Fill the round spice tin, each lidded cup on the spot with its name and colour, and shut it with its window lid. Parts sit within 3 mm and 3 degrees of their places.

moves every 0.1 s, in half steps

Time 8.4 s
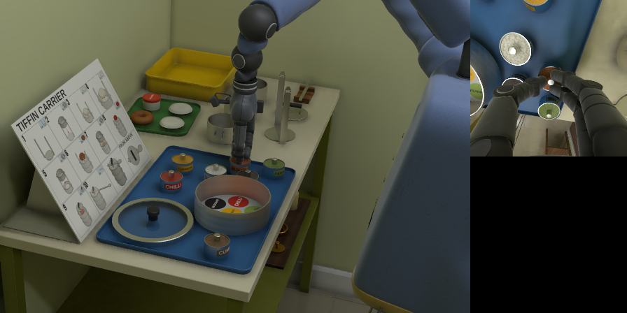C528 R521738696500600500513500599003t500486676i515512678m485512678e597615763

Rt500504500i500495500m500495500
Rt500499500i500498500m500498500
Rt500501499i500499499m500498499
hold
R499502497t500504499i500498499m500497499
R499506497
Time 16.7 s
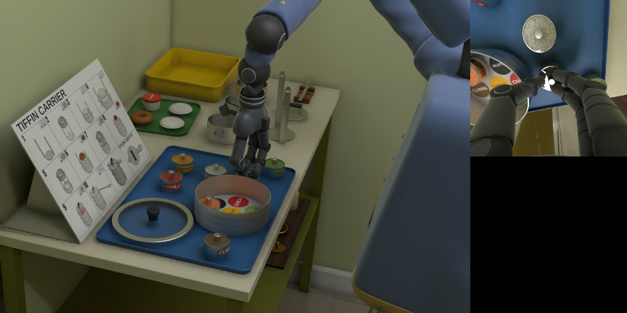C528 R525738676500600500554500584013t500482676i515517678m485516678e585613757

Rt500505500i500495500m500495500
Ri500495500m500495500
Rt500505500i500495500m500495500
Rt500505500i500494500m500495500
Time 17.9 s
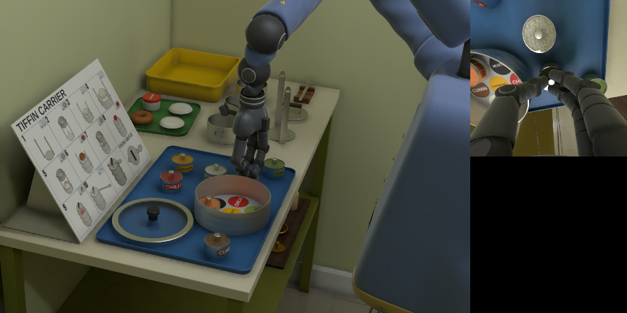C528 R525738676500600500554500584000t500489676i515510678m485509678e585613757

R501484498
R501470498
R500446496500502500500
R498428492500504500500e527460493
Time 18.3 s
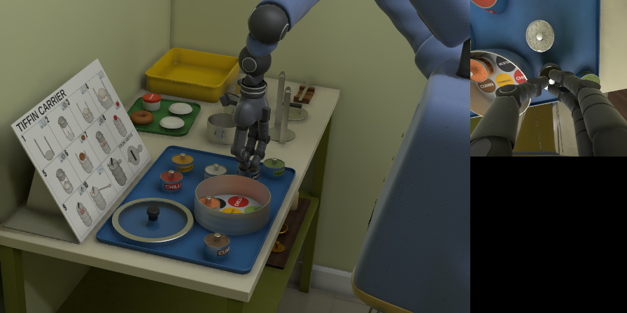C528 R525729676500600500555500584000t500490676i515509678m485508678e587610757

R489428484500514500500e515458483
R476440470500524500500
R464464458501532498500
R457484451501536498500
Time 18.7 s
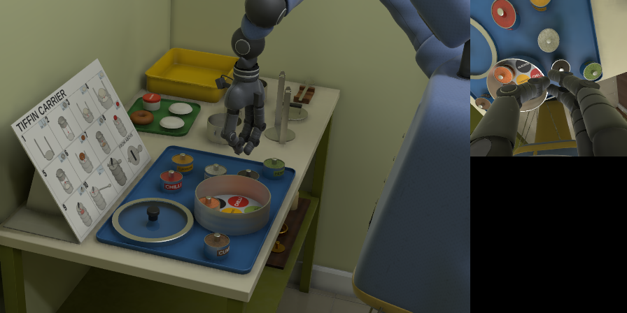C528 R519719669500600500570500571000t500491676i515508678m485507678e585602751

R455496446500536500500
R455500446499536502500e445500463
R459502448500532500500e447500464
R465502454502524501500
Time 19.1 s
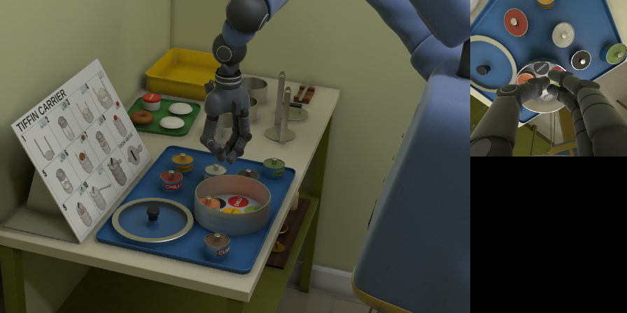C528 R510719658501600500586499551000t500491676i515508678m485507678e572601742

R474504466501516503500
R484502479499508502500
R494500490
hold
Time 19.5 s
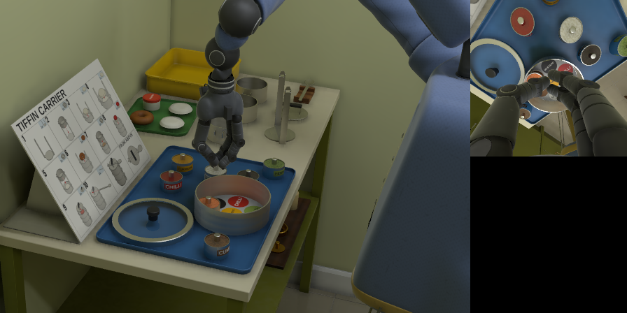C528 R506720654500600500589500546000t500491676i515508678m485507678e567602738

hold
R507500504
R516502516t500498500i500502500m500502500
R531506537t500494500i500506500m500506500
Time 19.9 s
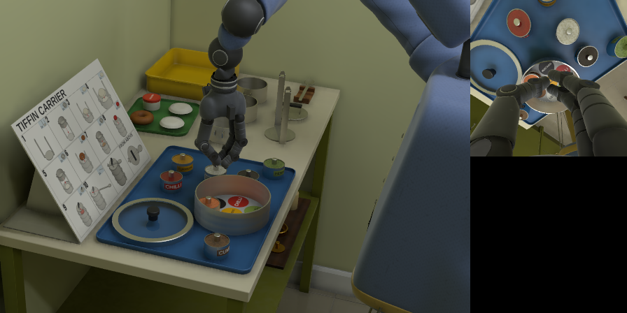C528 R509721657500600500589500546000t500491676i515508677m485508678e569603740

R546508552t500491501i500509501m500509501
R556512563e566514553
R556518566e569516552
R547524554i500502500m500502500e555522544
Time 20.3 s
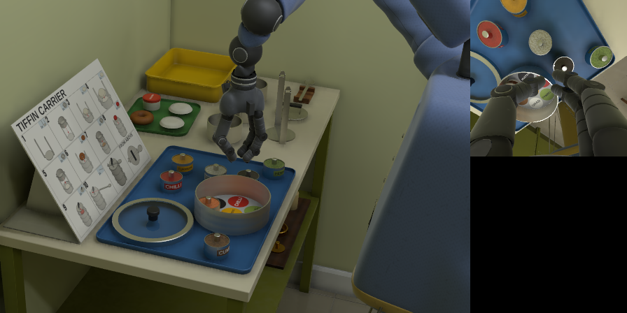C528 R520724671499600499589501546011t500483677i515516678m485516678e583606752

R535528539
R522522522
R512514512
R505506503
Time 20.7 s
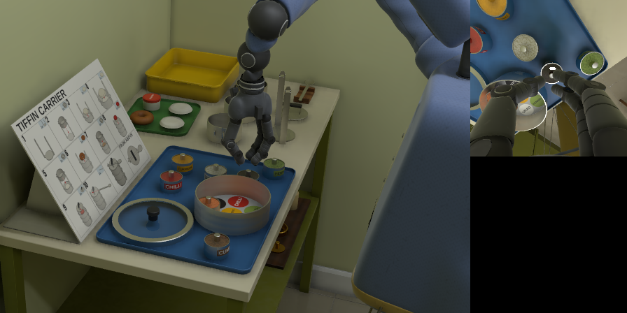C528 R525729676500600500589500546012t500482677i515517678m485516678e588610757

hold
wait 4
R500496500
hold
hold
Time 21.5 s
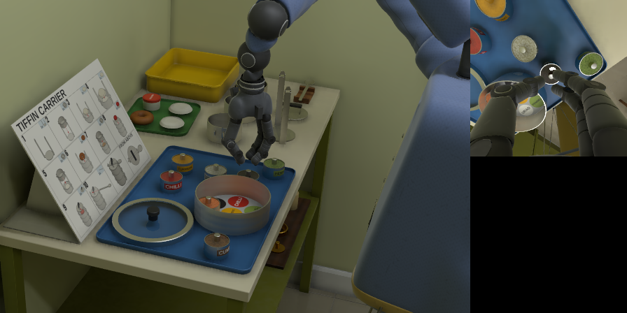C528 R525729677500600500589500546012t500482677i515517678m485516678e589610757

hold
R500508496
R502520497
R504530498
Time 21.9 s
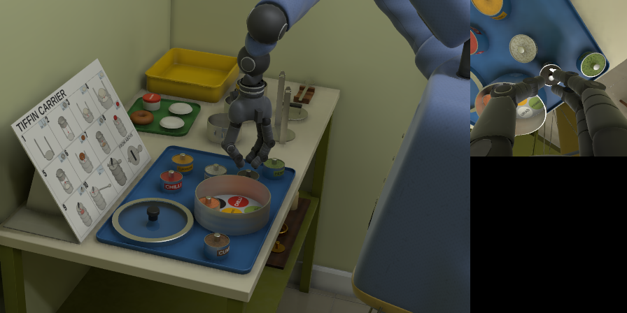C528 R525732677500600500589500546012t500482677i515517678m485516678e588611757

R505534496
R503528495
R502516497
hold
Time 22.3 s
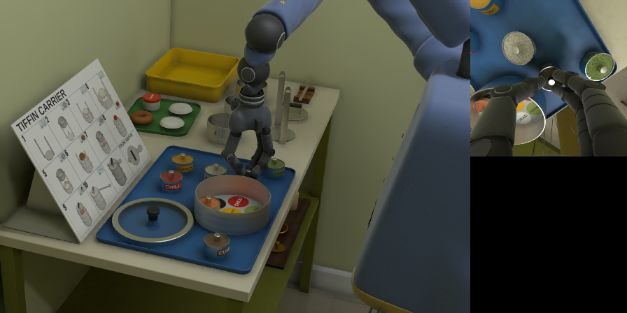C528 R525738677500600500589500546011t500483676i515517678m485516678e585616758

R502500497
hold
Rt500499500
Rt500504500i500496500m500495500
Ri500495500
Ri500495500m500495500
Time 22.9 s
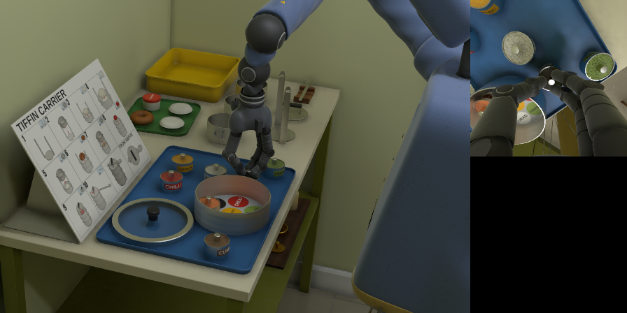C528 R525738676500600500589500546005t500485676i515513678m485513678e585616758

Rt500505500i500495500m500494500
Ri500495500m500494500
Rt500505500i500495500
Rt500501499i500498499m500498499
Rt500502498
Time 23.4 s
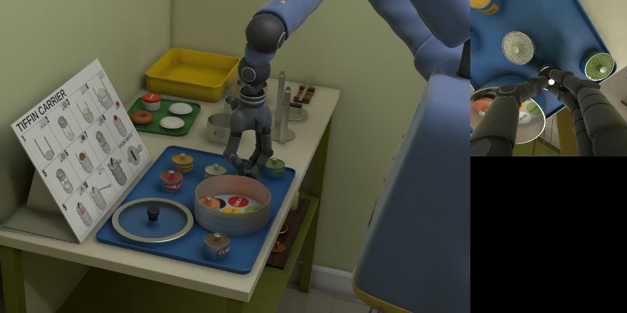C528 R525738676500600500589500546000t500488677i515510679m485509679e585616758

hold
R499506497t500504499i500497499m500497499
R499508497
R501504498
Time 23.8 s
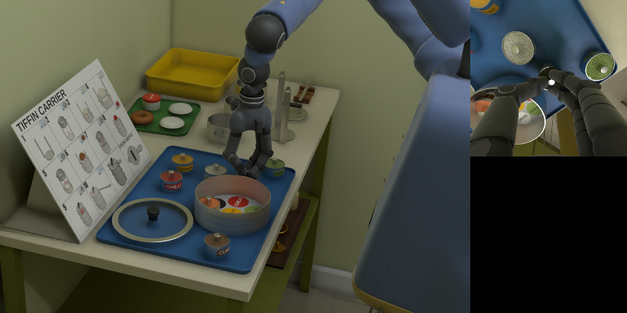C528 R525738676500600500589500546000t500489676i515510678m485509678e585616758

R501496498e504496500
R502486497
R502474497
R502452497
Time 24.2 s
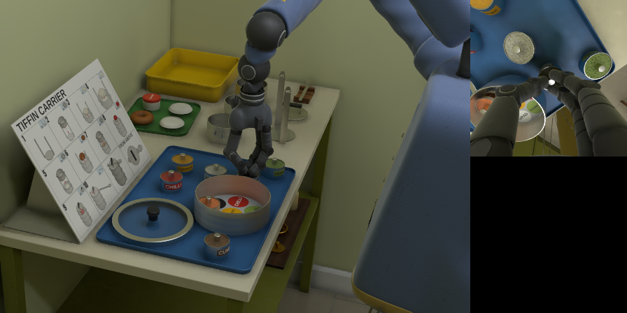C528 R525735677500600500589500546000t500489677i515510678m485509678e586614758

R499434495
R491428488e518448481
R483436478e509424461
R469456458e479440453
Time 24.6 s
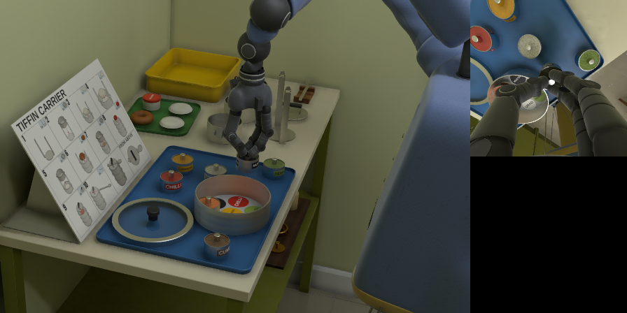C528 R523722674500600500589500546000t500489677i515510678m485509678e590601753

R455474443e450474454
R447492436e434494454
R445498435e431500455
R456502441e442502461
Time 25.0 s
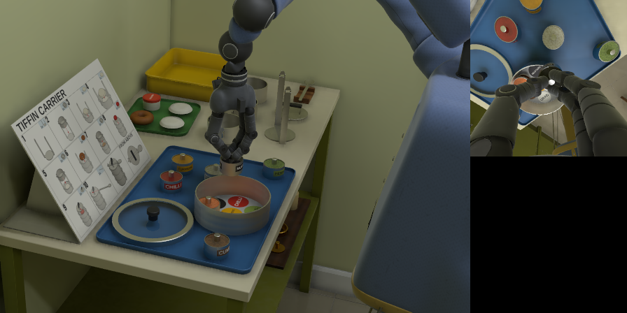C528 R512719661500600500589500546000t500489677i515510678m485509678e576596741

R467504453
R479502469
R488500481
hold
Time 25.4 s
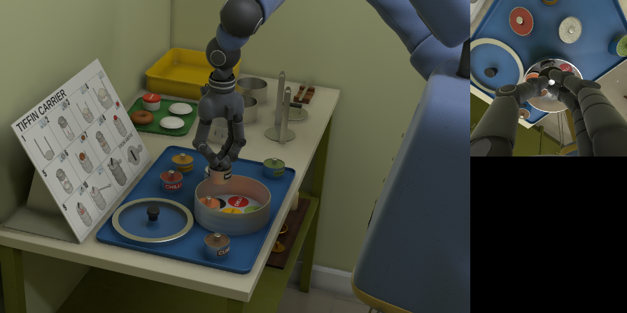C528 R507720654500600500589500546000t500489677i515510678m485509678e568597736

hold
hold
R498508496
R498518496
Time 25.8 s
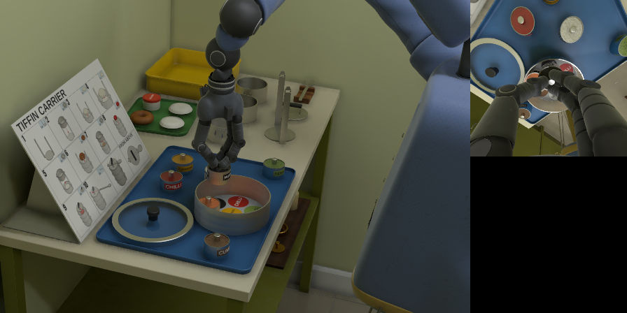C528 R506721654500600500589500546000t500489677i515510678m485509678e568597736

R499526497
R502532497
R501534498
R498532499
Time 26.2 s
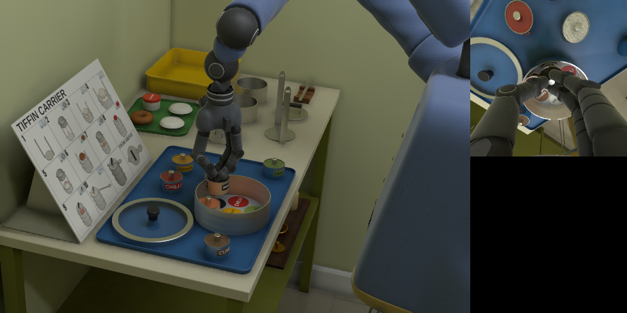C528 R506728654500600500589500546000t500489677i515510678m485509678e564602736

R497532498e485520498
R495530497
R498524496
R499520497
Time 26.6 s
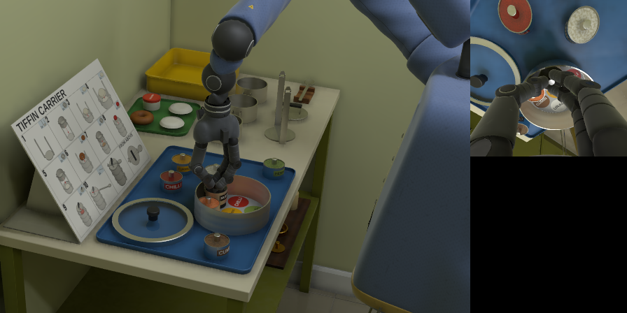C528 R505735654500600500589500546000t500489677i515510678m485509678e561606736

R501514498
R501508498
hold
hold
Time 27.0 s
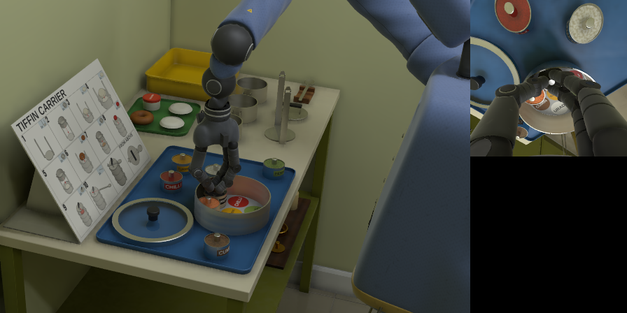C528 R505737654500600500589500546000t500489676i515510678m485509678e560607736

R501504498t500502499i500498499m500498499
Rt500498500i500501500m500502500
Rt500494500i500505500m500506500
Rt500493500i500507500m500508500
Rt500493501i500508500m500508500
Rt500493502i500508501m500508501
Rt500493502m500507501
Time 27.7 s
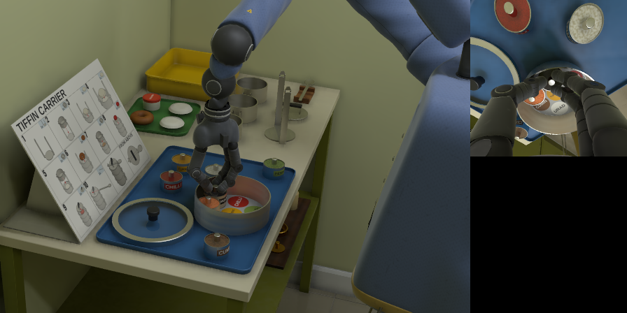C528 R505737654500600500589500546008t500485675i515515677m485515677e560608736

Rt500493502i500505501
R501496498i500504501m500504501
R501484498t500499500i500501500m500500501
R498466499t500503500i500498500m500497500
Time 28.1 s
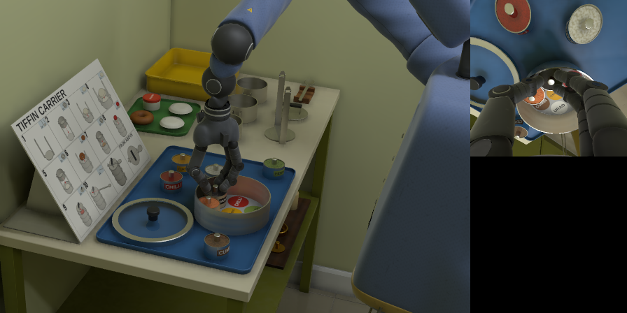C528 R505736654500600500589500546018t500480677i515519678m485520678e561607736

R492450502500502500500t500505499i500497499
R477456512500510500500t500501500i500498500
R457476521501520498500t500501500m500497500e500492496
R444494528503528499500t500498501m500499500
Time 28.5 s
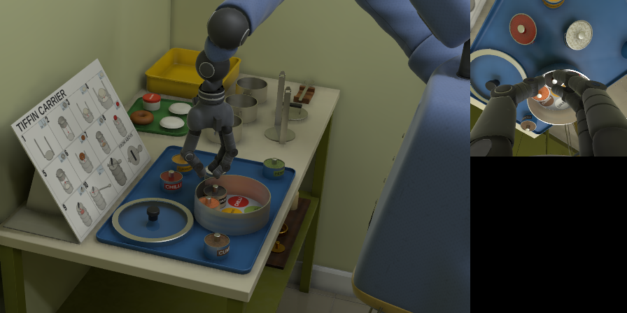C528 R500728657500600500592500539011t500483676i515517678m485516678e563603736

R443500529502532501500
R447502531502534501500m500501500
R449502531502536501500
R449502528501534503500
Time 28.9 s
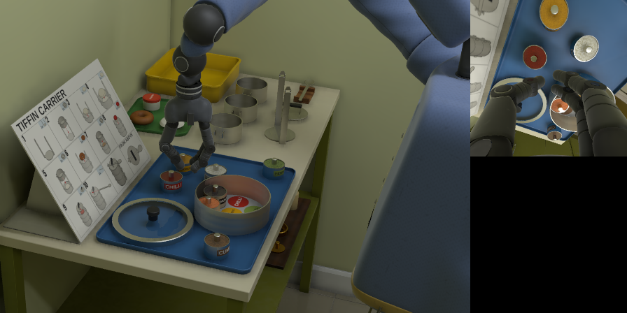C528 R487729664501600500599499513012t500482677i515517678m485516678e560606736

R447502527501530503500e486514496
R456500523502522501500
R471498513502512501500
R485498505502506501500
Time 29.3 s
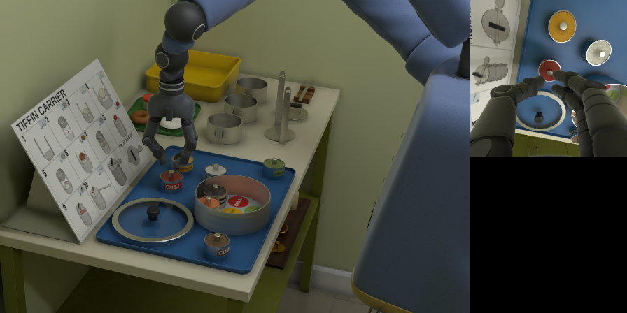C528 R477729670500600500600500496012t500482677i515517678m485516678e558608734

hold
hold
hold
R503508499
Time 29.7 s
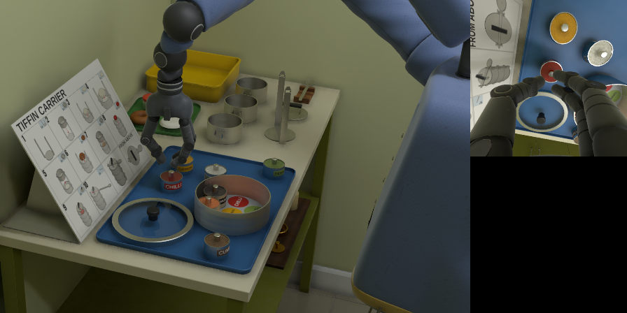C528 R477729670500600500600500495012t500482677i515517678m485516678e557608734

R503520502
R503530502
R503534502
R503526499
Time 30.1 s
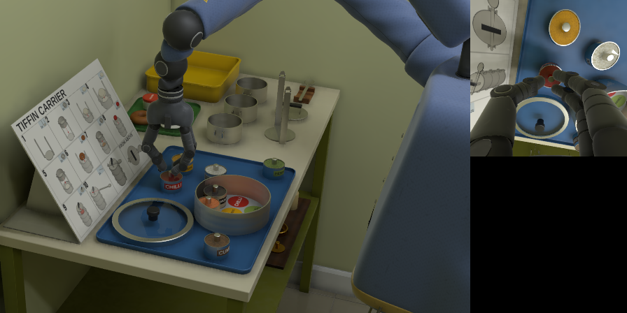C528 R477736671500600500600500495012t500482677i515517678m485516678e556613736

R502516497
R500506496
hold
hold
Rt500505500i500496500m500495500
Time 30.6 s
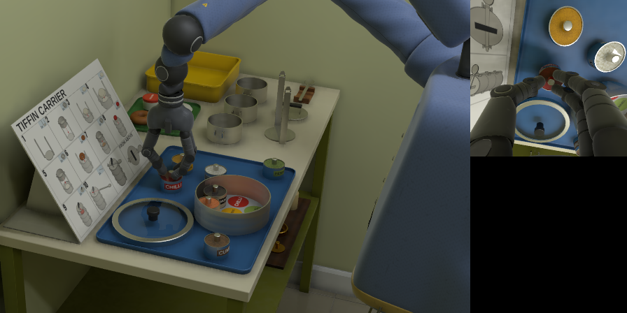C528 R477738671500600500600500495012t500482677i515517678m485516678e556614736

hold
Rt500505500i500496500m500495500
Rt500505500i500496500m500495500
Rt500505500i500496500m500494500
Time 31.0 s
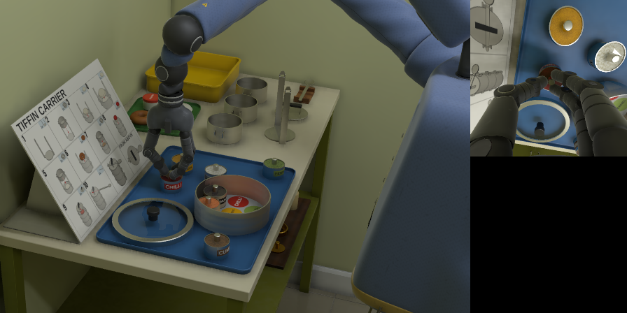C528 R477738671500600500600500495003t500487677i515513678m485512678e556614736

Ri500495500
Rt500499500i500495500
Rt500503498i500499499m500497498
Rt500504498i500499498
Ri500499499m500497499
R501504498m500497499
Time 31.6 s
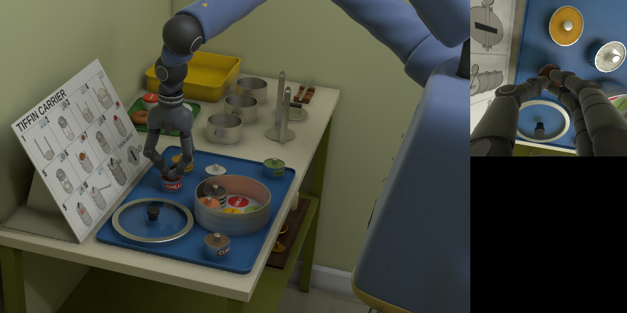C528 R477738671500600500600500495000t500489676i515511678m485509678e556614736

R502508497t500504499
hold
R501500498
R503492499
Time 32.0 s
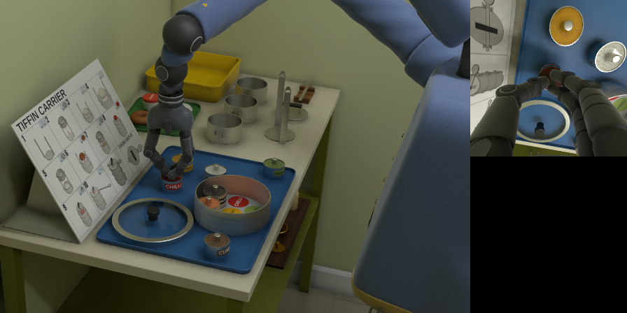C528 R477738671500600500600500495000t500490677i515511678m485509678e556614736

R502480497
R502458497e511478497
R502436497500500500500e517464494
R510426494500506500500e523462497
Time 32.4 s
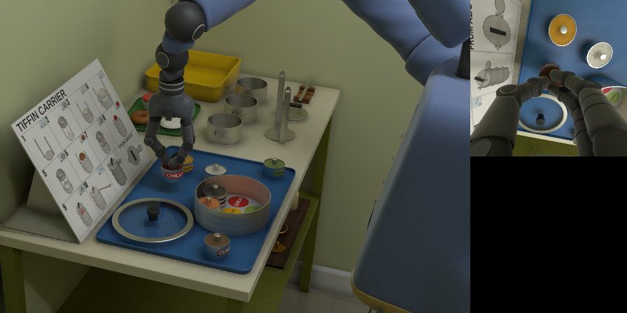C528 R478728671500600500600500495000t500490677i515511678m485509678e559609735

R523430488500512500500e527466502
R545448483500518500500e530472508
R570472476501526498500e538460506
R585488471499532497500e539466509
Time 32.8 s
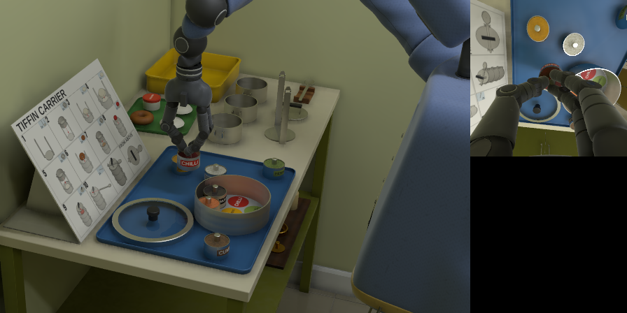C528 R490719667499600500598501478000t500490677i515511678m485508678e566600736

R591494468498534499500e535488519
R591498468500534500500e531502525
R590500470501534498500e527506525
R580500471499528497500e523506520
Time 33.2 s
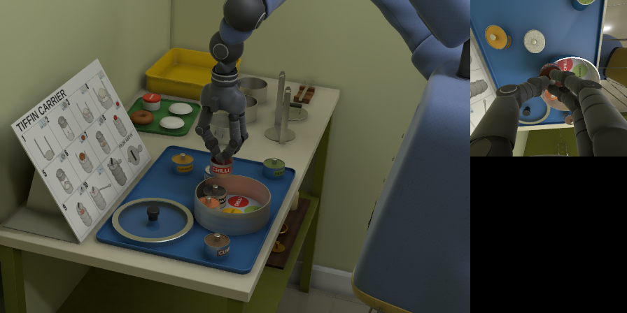C528 R510719661499600501589501454000t500490677i515511678m485508678e574598740

R566502474499520497500e518504517
R549504480499514497500e511506513
R530504488499508497500e507506511
R516500493
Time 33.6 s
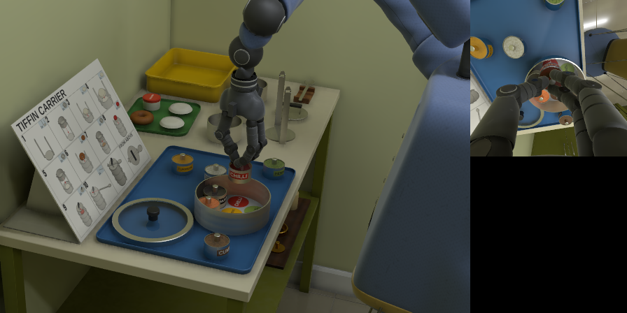C528 R519720658500600500584500446000t500490677i515511678m485508678e576598742

R508498495
hold
hold
hold
R499508497
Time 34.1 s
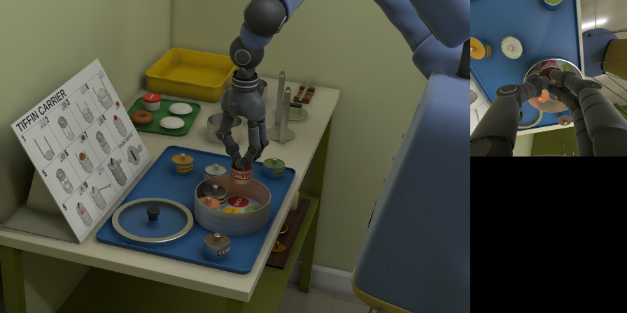C528 R520720658500600500584500446000t500490677i515511678m485508678e576598743

R499518497
R499526497
R499532497
R501534498
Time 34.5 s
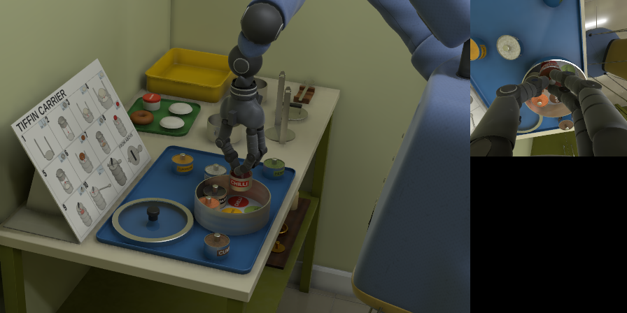C528 R519726658501600500584500446000t500490677i515511678m485508678e573602743

R500532500
R499530502e491520507
R498530503e493520508
R499526502e493520508
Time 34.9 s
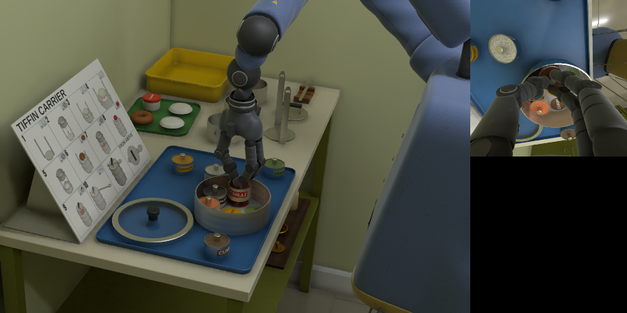C528 R519734658501600500584500446000t500490677i515511678m485508678e570606744

R501522498
R502514497
R501506498
R501504498
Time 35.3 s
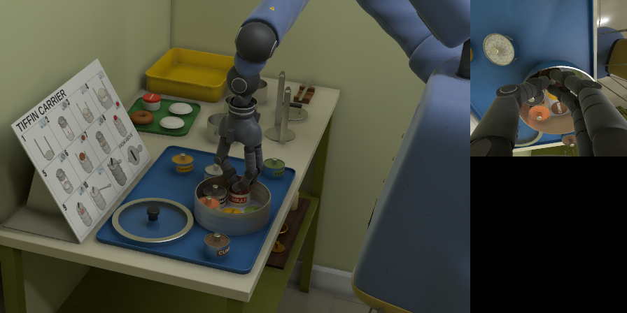C528 R519737659500600500584500446000t500490676i515511678m485508678e569609744

hold
R502504497500500500500
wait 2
Rt500500499i500499499m500500499
Rt500495500i500503500m500505500
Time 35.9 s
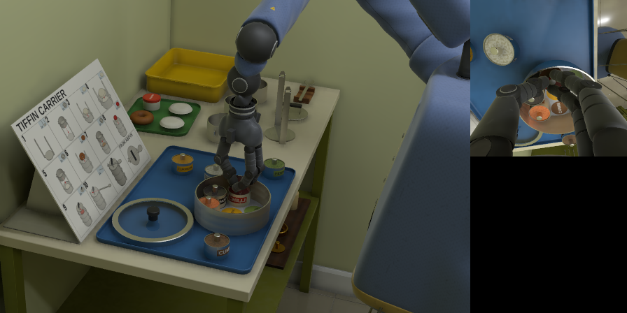C528 R519737659500600500584500446000t500490676i515511678m485508678e569609744

Rt500492500i500505500m500508500
Rt500492501i500506501m500509501
Rt500492502i500506501m500509501
Rt500493502i500506501m500507501
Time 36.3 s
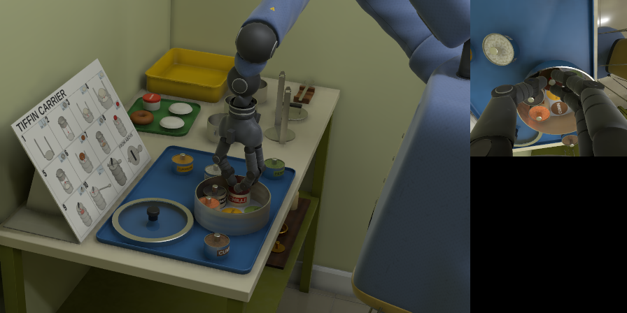C528 R519737659500600500584500446007t500485675i515514677m485514677e569609744

Rt500493502i500506501m500506501
R499500497t500493502
R499490497m500503501
R500474496t500500501i500499500m500500501
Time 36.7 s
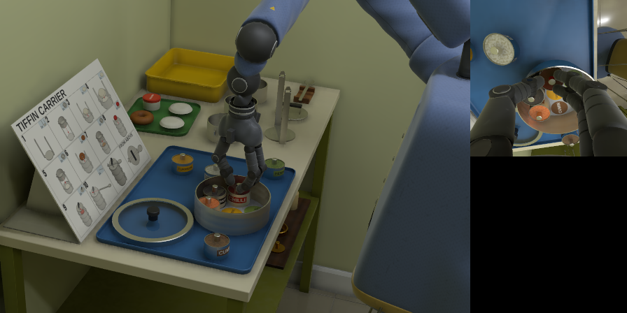C528 R519736659500600500584500446018t500479677i515519678m485519678e569608744

R500456488t500504499i500497500m500498500
R497448477500498500500t500505498i500497499m500497499
R490466450500494500500t500502499i500499500e478474466
R483486423500490500500t500500501m500498500e448484446
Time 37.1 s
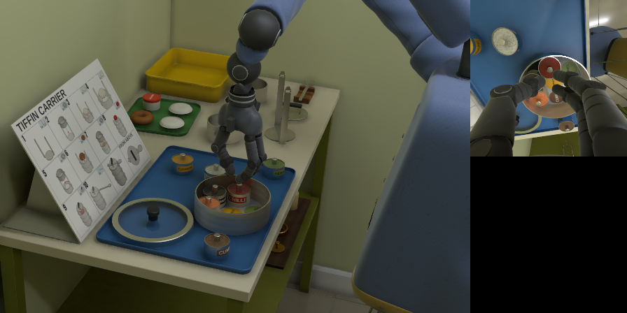C528 R518728653500600500585500448011t500483676i515516678m485517678e569602740

R480500404501486498500t500499501e431494436
R478502399500484500500e428500430
R478502396499482502500e432500427
R479502397499482502500e435502425
